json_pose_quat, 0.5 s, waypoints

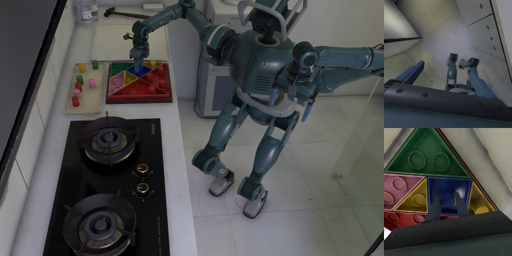R 224 -552 52, 3 -9 -100, -96 -29 0, 32. L 329 256 294, 0 0 -100, 0 -100 0, 110. Base. Camera 1269 536 1021, -61 -43 -67, -62 78 6
{"right": {"position": [0.224, -0.552, 0.052], "rotation": [0.027, 0.801, -0.596, 0.038], "gripper": 0.032}, "left": {"position": [0.329, 0.256, 0.294], "rotation": [0.000, 1.000, 0.000, 0.000], "gripper": 0.110}, "base": [0.000, 0.000, 0.000]}

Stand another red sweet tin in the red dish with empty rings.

{"right": {"position": [0.228, -0.554, 0.069], "rotation": [0.027, 0.801, -0.596, 0.037], "gripper": 0.041}}
